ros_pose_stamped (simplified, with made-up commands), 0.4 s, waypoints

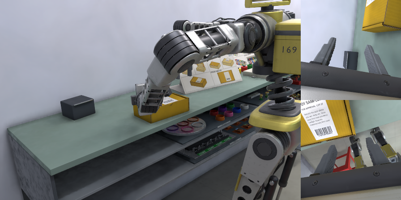R 391 12 172, 0 0 -100, -26 -96 0, 60. L 413 284 146, 75 -63 -17, -13 11 -98, 60. Base. Camera -337 1086 487, 62 -72 -31, -77 -64 -7
right_pose: {position: {x: 0.3906, y: 0.0121, z: 0.1720}, orientation: {x: 0.991, y: -0.132, z: 0.000, w: 0.001}}
right_gripper: {position: 0.0600}
left_pose: {position: {x: 0.4133, y: 0.2836, z: 0.1462}, orientation: {x: -0.323, y: 0.694, z: -0.583, w: 0.271}}
left_gripper: {position: 0.0595}
base: {forward: 0.0000, left: 0.0000, turn_left: 0.000}

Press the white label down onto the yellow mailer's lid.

right_pose: {position: {x: 0.3906, y: 0.0122, z: 0.1719}, orientation: {x: 0.991, y: -0.132, z: 0.000, w: 0.001}}
left_pose: {position: {x: 0.4137, y: 0.2853, z: 0.1472}, orientation: {x: -0.324, y: 0.694, z: -0.583, w: 0.272}}
